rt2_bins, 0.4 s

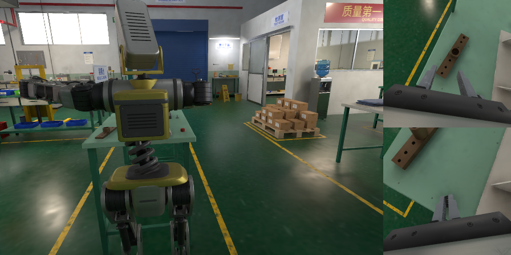R 505 147 28, 42 33 -85, 62 -78 0, 8. L 538 326 153, 56 11 -82, 20 -98 0, 50. Base. Camera -839 -70 424, 96 -12 -26, -13 -99 -2

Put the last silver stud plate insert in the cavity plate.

0 87 97 162 127 129 116 255 128 128 128 128 128 128 139 128 128 128
